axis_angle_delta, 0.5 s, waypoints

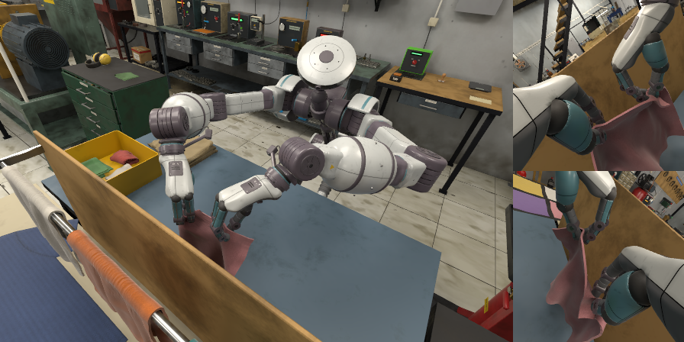R 1002 25 272, 3 5 -100, 67 74 6, 0, tips 22 52 151, 32 70 155, 6 68 153. L 998 167 310, 27 -13 -95, -87 39 -30, 0, tips 22 -50 152, 31 -69 154, 6 -64 153. Base. Camera 1312 462 825, -65 -45 -61, -60 80 5

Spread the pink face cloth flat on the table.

right position: 1.0 -1.3 -0.1; rotation: -0.76 -0.64 0.12 0.4; thumb: 0.2 2.3 -1.0; index: -0.2 -2.0 -0.8; middle: 0.1 -0.5 -0.2
left position: 1.0 -1.0 -0.2; rotation: -0.09 -0.94 0.32 0.3; gripper: 0.1; thumb: 0.2 -2.5 -1.1; index: -0.2 1.9 -0.8; middle: 0.0 0.5 -0.2
base: 0.0 0.0 0.0
